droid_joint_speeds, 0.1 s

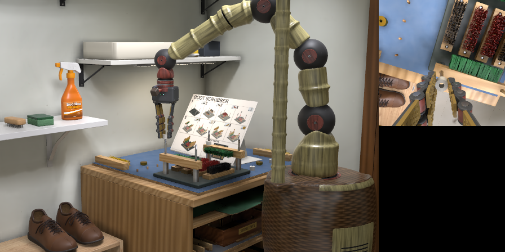R joints -49 7 26 89 -1 57 97, 397 427 190, 1 0 -100, -73 -68 0, 19. Torso joints 198. Base. Camera -1406 1107 541, 91 -39 -17, -40 -92 1

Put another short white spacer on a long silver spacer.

[-0.01, 0.03, 0.03, 0.01, -0.02, -0.06, 0.02, 0.91, 0.000, 0.000, 0.000, 0.00]
